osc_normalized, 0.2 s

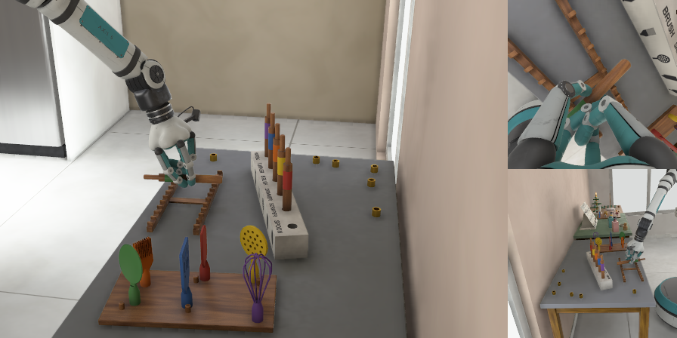R 561 461 63, 35 0 -94, 18 -98 7, 16, tips 0 -15 145, -20 7 92, 9 14 151, -8 13 150, 13 7 123. Base. Camera 1021 -783 669, -21 89 -41, 97 23 0

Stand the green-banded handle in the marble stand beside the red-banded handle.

[0.043, -0.084, 0.066, -0.164, -0.004, 0.171, 0.99, 0.000, -0.013, 0.007, 0.000, 0.000, 0.000, 0.000, 0.000, 0.000, 0.000, 0.000, 0.000, 0.000, 0.000, 0.000, 0.000, 0.000, 0.000]
